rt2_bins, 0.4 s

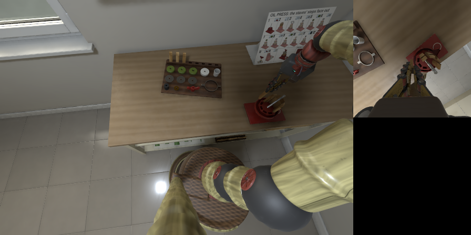R 500 -165 211, 1 1 -100, -30 -95 -1, 6. Base. Camera 29 202 779, 35 8 -93, 23 -97 0

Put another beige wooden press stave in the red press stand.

0 119 110 114 127 128 107 255 128 128 128
